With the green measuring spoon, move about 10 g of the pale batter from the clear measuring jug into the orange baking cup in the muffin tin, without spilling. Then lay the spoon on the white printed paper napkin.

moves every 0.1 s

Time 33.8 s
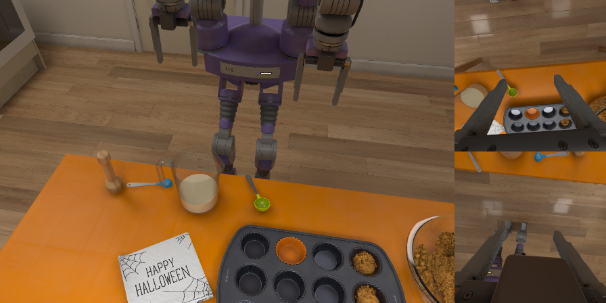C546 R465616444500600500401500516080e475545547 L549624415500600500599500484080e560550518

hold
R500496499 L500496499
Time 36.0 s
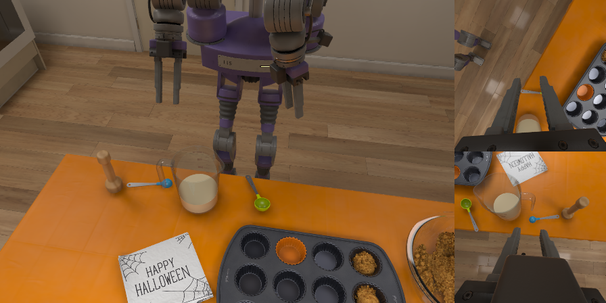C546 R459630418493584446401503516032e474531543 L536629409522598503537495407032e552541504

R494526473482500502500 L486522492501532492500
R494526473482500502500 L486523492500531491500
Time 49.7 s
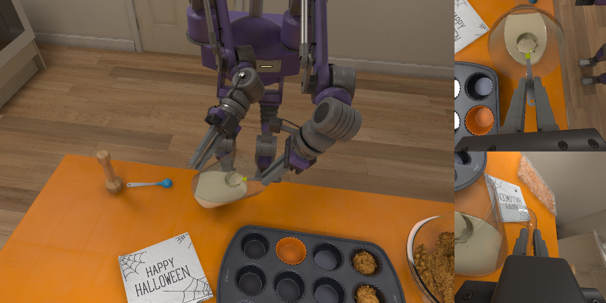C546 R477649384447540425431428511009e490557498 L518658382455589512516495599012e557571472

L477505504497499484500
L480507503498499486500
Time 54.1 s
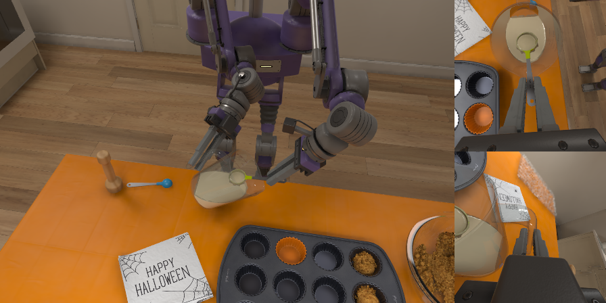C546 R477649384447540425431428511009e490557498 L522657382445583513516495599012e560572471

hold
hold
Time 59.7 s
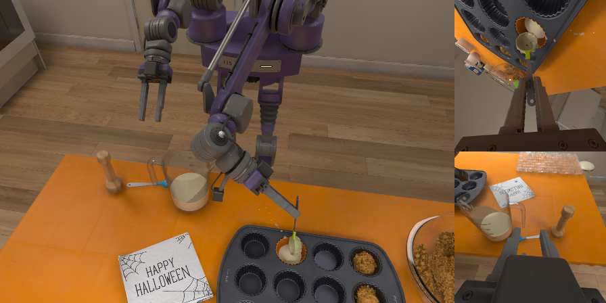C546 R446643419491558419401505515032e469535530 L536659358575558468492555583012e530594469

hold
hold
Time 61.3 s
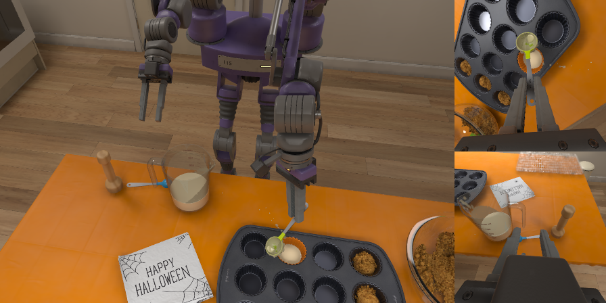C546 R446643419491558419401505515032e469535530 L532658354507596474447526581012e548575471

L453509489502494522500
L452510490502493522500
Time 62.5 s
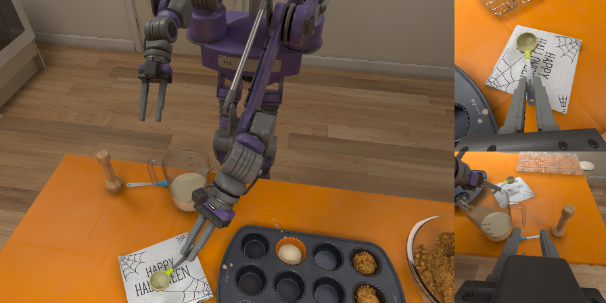C546 R446643419491558419401505515032e469535530 L472677341450571450426495567012e536600465

L486518496497499503500
L495516497
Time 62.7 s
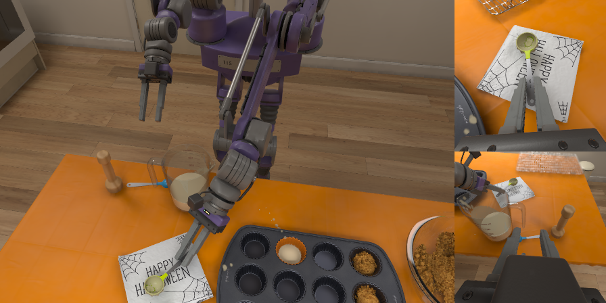C546 R446643419491558419401505515032e469535530 L470681340449569449426495567012e535605465

L498514499
L499508500
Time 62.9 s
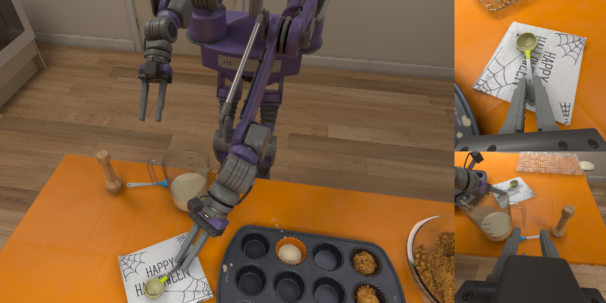C546 R446643419491558419401505515032e469535530 L470683340449569449426495567012e535608464

hold
hold
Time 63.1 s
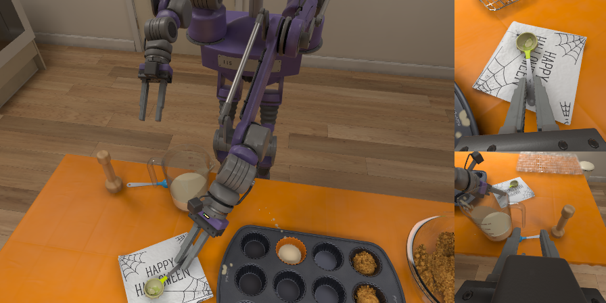C546 R446643419491558419401505515032e469535529 L470683340449569449426495567012e535608464

hold
hold
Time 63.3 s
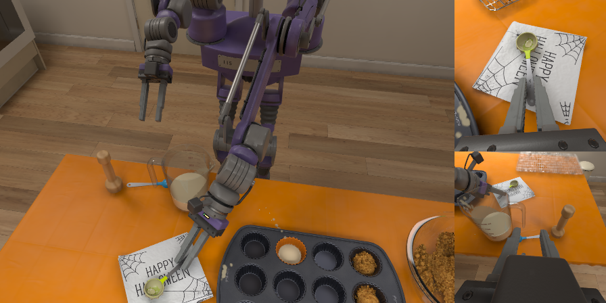C546 R446643419491558419401505515032e469535529 L470683340449569449426495567012e535608464

hold
hold
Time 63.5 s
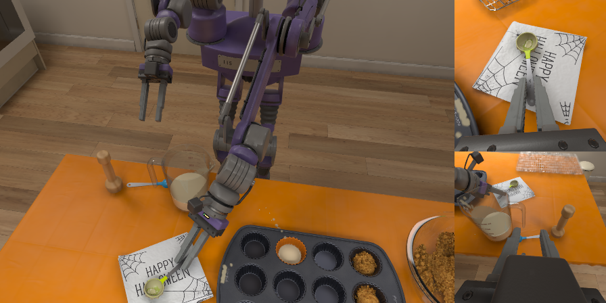C546 R446643419491558419401505515032e469535529 L470683340449569449426495567012e535608464

hold
hold
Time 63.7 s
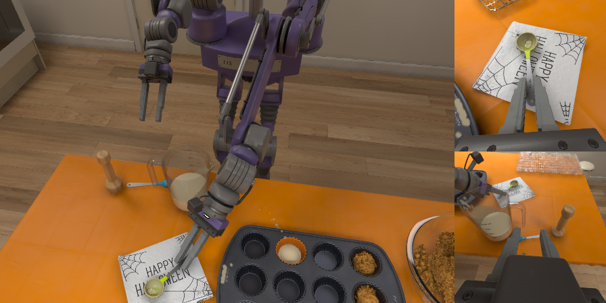C546 R446643419491558419401505515032e469535529 L470683340449569449426495567012e535608464

hold
hold
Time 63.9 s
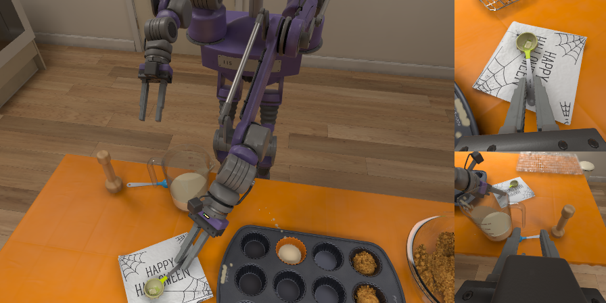C546 R446643419491558419401505515032e469535529 L470683340449569449426495567012e535608464

hold
hold
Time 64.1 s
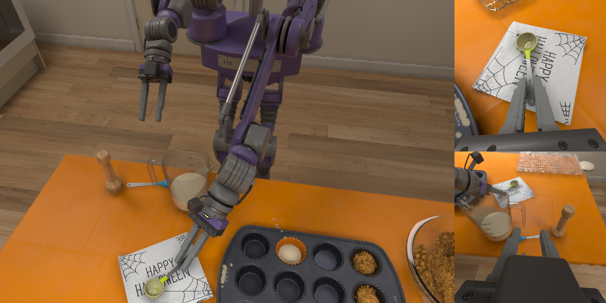C546 R446643419491558419401505515032e469535529 L470683340449569449426495567012e535608464

hold
L500500500500500500500
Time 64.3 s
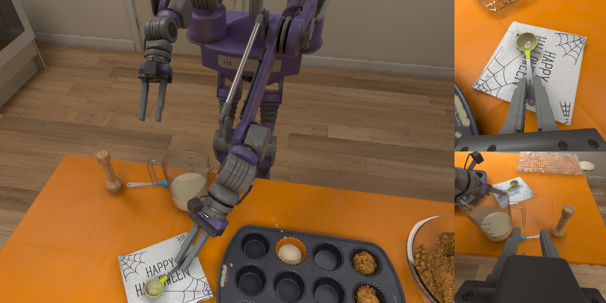C546 R446643419491558419401505515032e469535529 L470683340449569449426495567012e535608464

hold
hold
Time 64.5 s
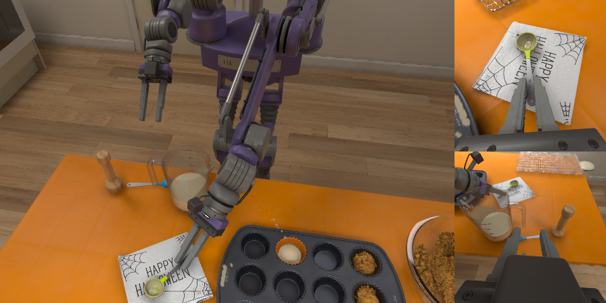C546 R446643419491558419401505515032e469535529 L470683340449569449426495567012e535608464

hold
L500501500500500500522
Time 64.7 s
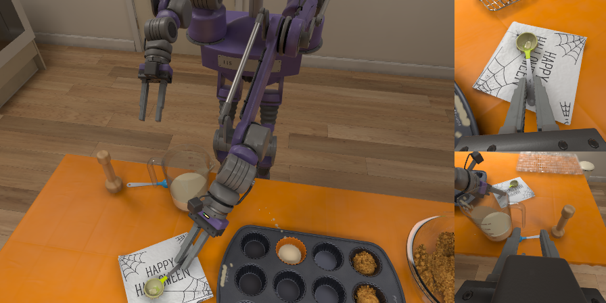C546 R446643419491558419401505515032e469535530 L470683340449569449426495567012e535608464

hold
hold
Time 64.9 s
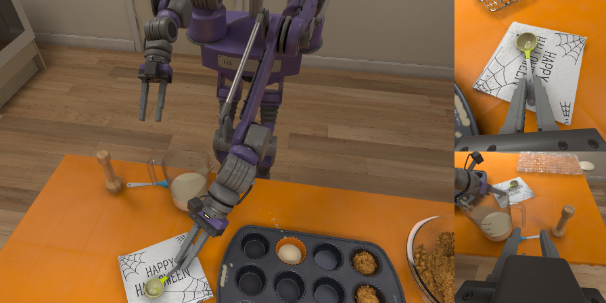C546 R446643419491558419401505515032e469535529 L470683340449569448426495567018e535608464

hold
hold
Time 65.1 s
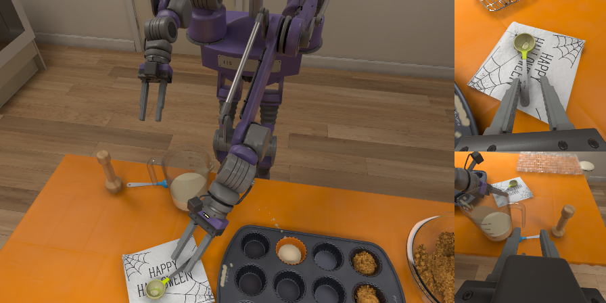C546 R446643419491558419401505515032e469535529 L470683340449569448426495567034e535608464

hold
hold
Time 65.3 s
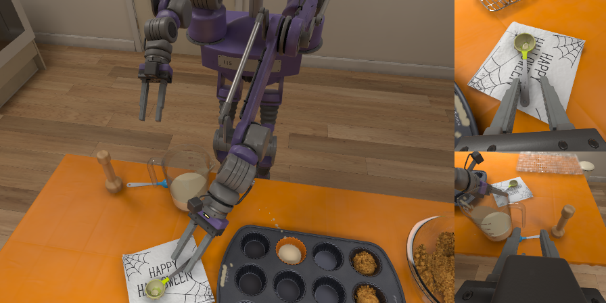C546 R446643419491558419401505515032e469535529 L470683340449569448426495567034e535608464

L501493500
L501483500501500500500
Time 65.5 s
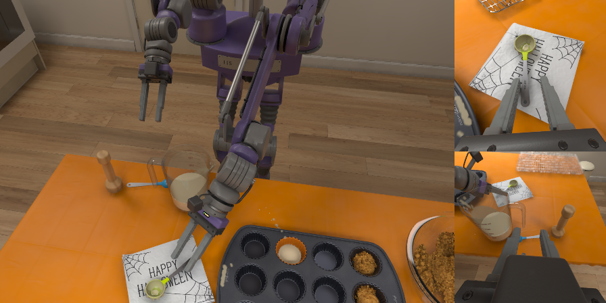C546 R446643419491558419401505515032e469535529 L470681340449569449426495567034e535607464

L503470502
L505461505
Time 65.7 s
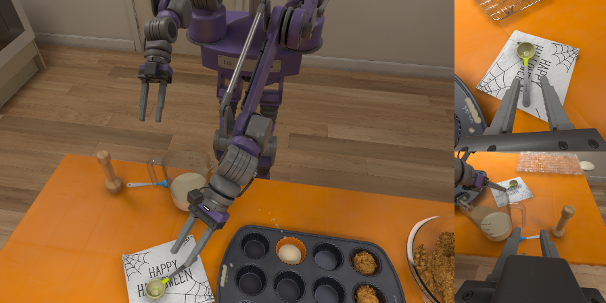C546 R446643419491558419401505515032e469535530 L471674340449569449426495567034e535602465

L508457509
L510456512
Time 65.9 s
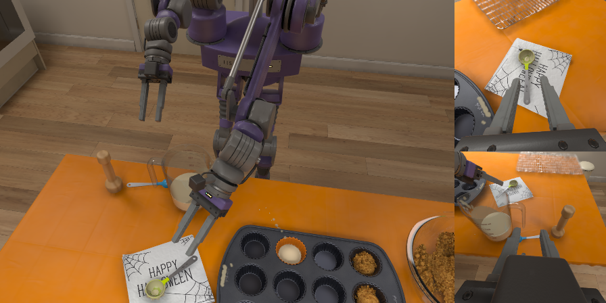C546 R446643419491558419401505515032e469535529 L472665343449569449426495567034e536593467

L512457514
L512459514
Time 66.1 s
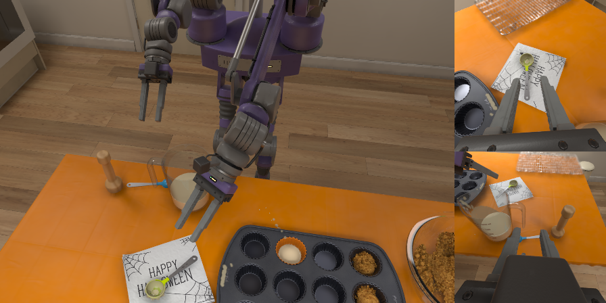C546 R446643419491558419401505515032e469535529 L475656346449569449426495567034e538583470

L511465512
L508474509
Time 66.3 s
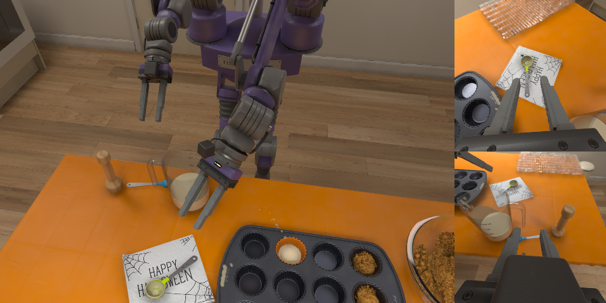C546 R446643419491557419401505515032e469535529 L477649348449569449426495567034e540575473

L505485505
hold
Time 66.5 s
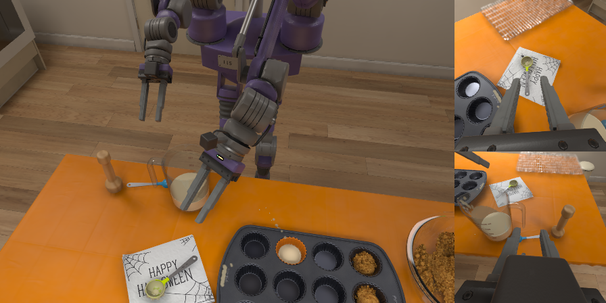C546 R446643419491558419401505515032e469535529 L478646349449569449426495567034e541572474

hold
hold
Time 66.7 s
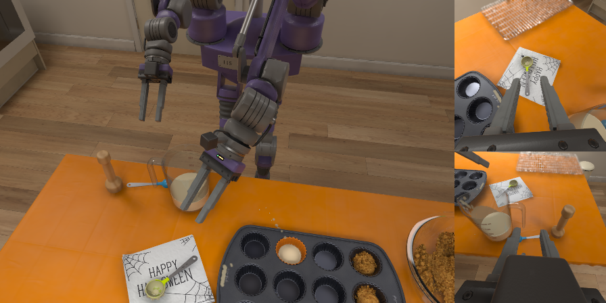C546 R446643419491558419401505515032e469535529 L478646349449569449426495567034e541572474

hold
hold
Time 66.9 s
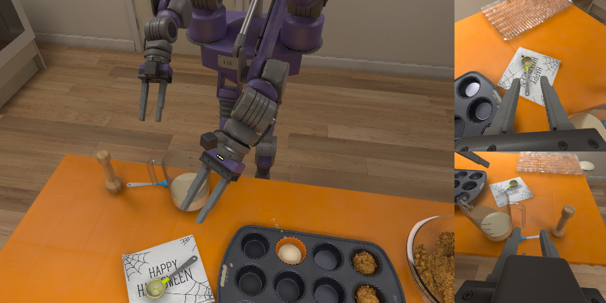C546 R446643419491558419401505515032e469535529 L478646349449569449426495567034e541572474

hold
hold
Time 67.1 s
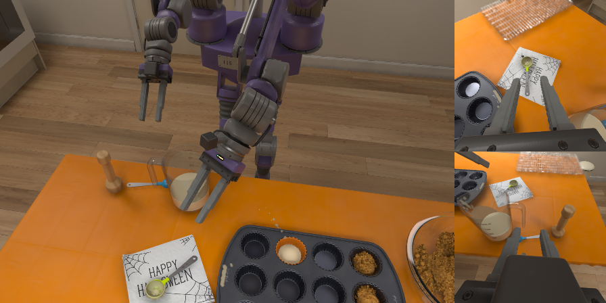C546 R446643419491558419401505515032e469535530 L478646349449569449426495567034e541572474

hold
hold
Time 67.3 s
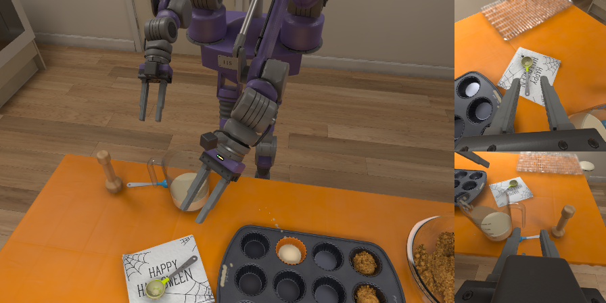C546 R446643419491558419401505515032e469535529 L478646349449569449426495567034e541572474

hold
hold
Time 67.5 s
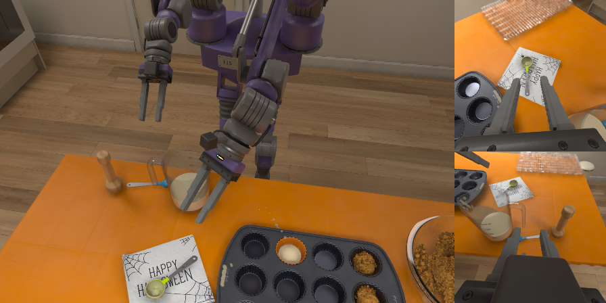C546 R446643419491558419401505515032e469535529 L478646349449569449426495567034e541572474

hold
hold
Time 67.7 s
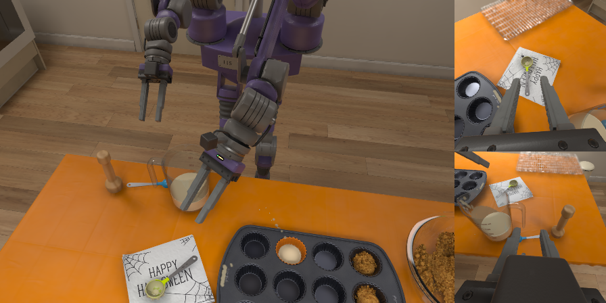C546 R446643419491558419401505515032e469535529 L478646349449569449426495567034e541572474

hold
hold
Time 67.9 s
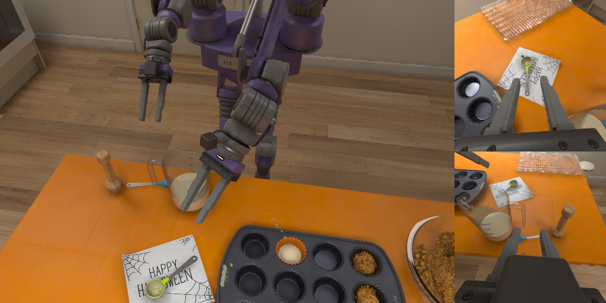C546 R446643419491558419401505515032e469535529 L478646349449569449426495567034e541572474

done
